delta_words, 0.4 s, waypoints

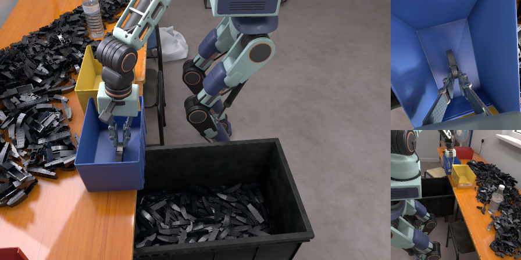R -198 691 600, -12 99 -1, -99 -12 -7, 13. Camera 1431, 1 73 68, 100 -2 0

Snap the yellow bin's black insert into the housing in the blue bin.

R left 4 down 1 tipright 8 close 13
